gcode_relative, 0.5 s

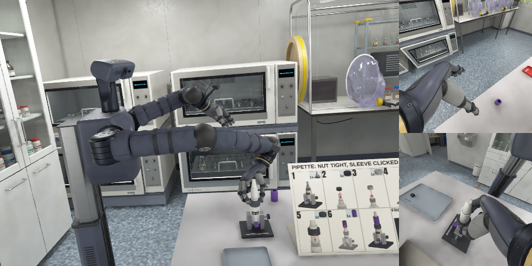R 570 -241 1027, 2 -47 -88, -100 -3 0, 31, tips 15 24 124, 25 70 125, 5 70 125, -10 40 62, -21 40 55. L 544 71 1244, 49 -23 -84, -42 -91 0, 96, tips 15 12 123, 21 -106 124, 4 -106 125, -13 -107 122, -28 -104 102. Base. Camera 326 -1211 1554, 6 97 -25, 99 -9 -8

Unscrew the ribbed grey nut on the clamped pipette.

T1 G91 G1 X-0.2 Y0.3 Z-0.8 A0.0 B0.1 C8.9 S15.9
T1 M100 (ring) 0.1 0.9 -3.0
T1 M100 (little) -0.7 1.0 -3.4
